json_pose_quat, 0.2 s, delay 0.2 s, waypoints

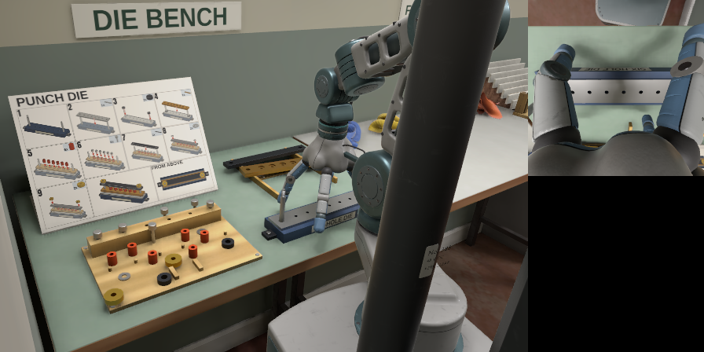R 409 -59 40, 0 0 -100, 58 81 0, 160, tips 0 -93 157, 121 0 141, 0 92 158, -122 0 140. Base. Camera -296 411 514, 81 -37 -44, -40 -92 4
{"arm": {"position": [0.409, -0.059, 0.040], "rotation": [0.000, -0.306, -0.952, 0.000], "gripper": 0.160, "thumb": [0.000, -0.093, 0.157], "index": [0.121, 0.000, 0.141], "middle": [0.000, 0.092, 0.158], "ring": [-0.122, 0.000, 0.140]}, "base": [0.000, 0.000, 0.000]}

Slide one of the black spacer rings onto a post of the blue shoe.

{"arm": {"position": [0.404, -0.046, 0.060], "rotation": [-0.002, -0.307, -0.952, 0.002], "gripper": 0.129, "thumb": [0.000, -0.072, 0.158], "index": [0.123, 0.000, 0.139], "middle": [0.000, 0.073, 0.158], "ring": [-0.124, 0.000, 0.138]}}
